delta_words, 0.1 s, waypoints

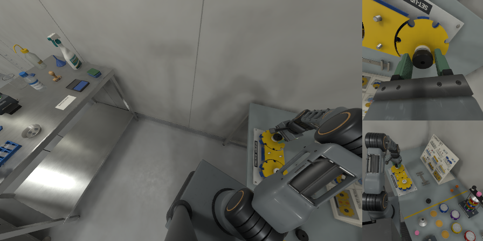R 561 644 280, -1 100 0, -28 0 96, 51. Base. Camera 1600, 0 86 52, 100 0 0

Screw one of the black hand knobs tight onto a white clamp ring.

R right 0 ccw 12 close 20 B500500500
